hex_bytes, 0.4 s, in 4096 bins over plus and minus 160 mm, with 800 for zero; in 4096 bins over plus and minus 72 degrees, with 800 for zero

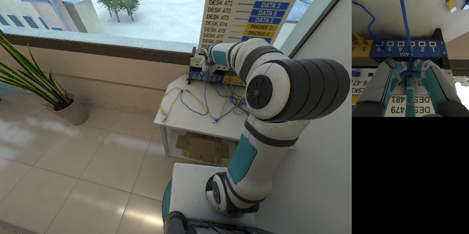R 206 440 709, 15 73 67, -45 -55 70, 17, tips 0 -16 145, 14 -5 146, 8 8 146, -12 17 145, -13 -5 147. Base. Camera 616, 0 81 59, 100 0 0

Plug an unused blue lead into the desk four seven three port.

7D58338237BE7D1802FDF80083E7DE7AB8217C27CC7C17C28287BF7C88558287BE7FB801800
